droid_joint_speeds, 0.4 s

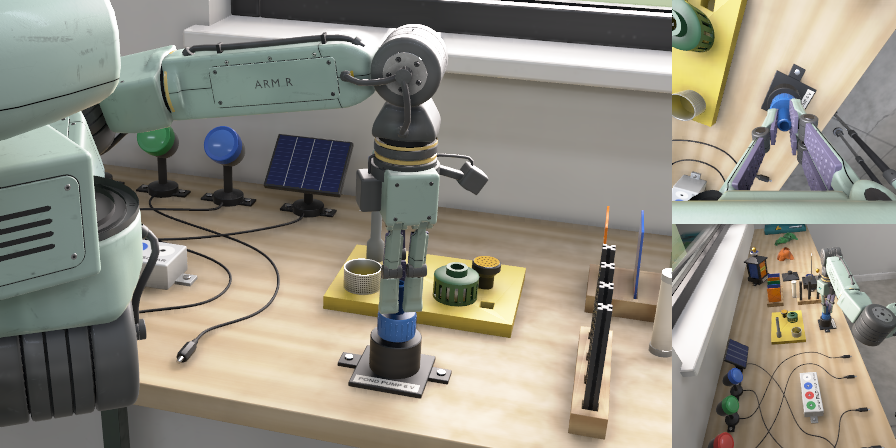R joints -72 99 74 118 -105 -99 159, 629 84 97, 1 0 -100, -46 -89 0, 13. Torso joints 572. Base. Camera 16 -612 576, 55 73 -40, 80 -60 2

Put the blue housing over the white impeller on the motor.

[0.00, -0.01, 0.00, 0.00, 0.00, 0.00, 0.03, 0.80, 0.000, 0.000, 0.000, 0.000]
